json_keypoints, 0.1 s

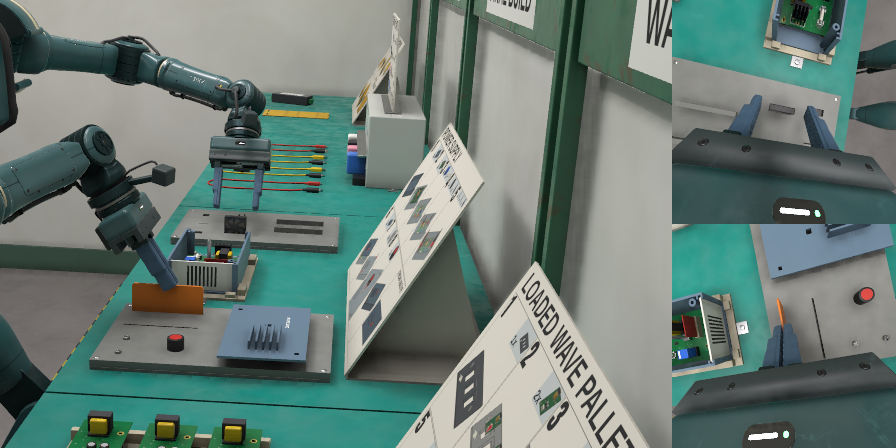R 440 -200 63, 53 0 -85, -1 -100 0, 2. L 487 217 72, 0 -57 -82, -100 0 0, 60. Base. Camera 674 -1444 508, 0 96 -27, 100 2 5
{"right": {"points": [376.1, -199.8, 164.2, 440.0, -189.2, 62.6, 439.9, -211.1, 62.6]}, "left": {"points": [487.5, 285.5, 170.1, 447.5, 216.9, 71.6, 527.5, 217.0, 71.5]}, "base": [0.0, 0.0, 0.000]}

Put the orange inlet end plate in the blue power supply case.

{"right": {"points": [379.1, -181.1, 199.3, 443.0, -171.5, 97.6, 442.9, -191.5, 97.6]}, "left": {"points": [487.4, 285.6, 170.2, 447.4, 217.0, 71.7, 527.4, 217.1, 71.7]}}
